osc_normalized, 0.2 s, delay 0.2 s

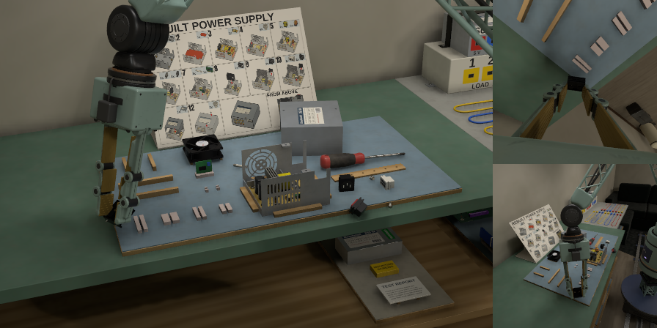R 718 477 76, -5 32 -95, -99 -12 1, 41. Base. Camera -385 1157 816, 65 -61 -46, -69 -72 -3

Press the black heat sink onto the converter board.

[-0.020, -0.079, 0.012, -0.233, -0.005, -0.130, 0.63, 0.000, 0.000, 0.000]
